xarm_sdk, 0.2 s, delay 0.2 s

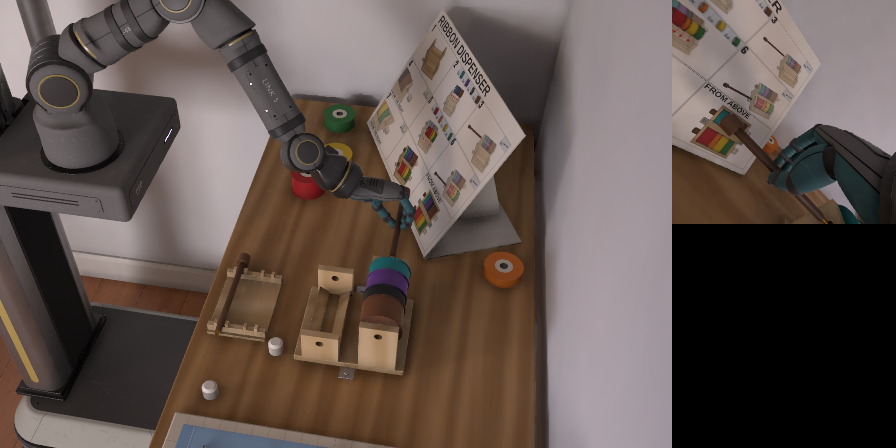R 644 -25 81, 34 0 -94, 94 1 34, 6, tips 13 31 105, 17 49 105, 3 50 105. Base. Camera 714 -991 1024, -13 70 -70, 98 18 0
arm.set_servo_cartesian([644.5, -24.6, 81.5, 160.1, 0.0, 90.4])
arm.set_gripper_position(66)
arm.move_thumb(12.6, 30.6, 104.8)
arm.move_index(17.1, 49.2, 105.2)
arm.move_middle(3.1, 49.8, 105.3)
base.move(0.0, 0.0, 0.0)

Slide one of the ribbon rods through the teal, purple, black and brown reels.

arm.set_servo_cartesian([643.4, -42.6, 81.1, 159.7, -0.4, 90.8])
arm.set_gripper_position(0)
arm.move_thumb(13.9, 43.7, 100.3)
arm.move_index(16.8, 41.3, 102.4)
arm.move_middle(3.3, 46.6, 103.9)
base.move(0.0, 0.2, 0.0)
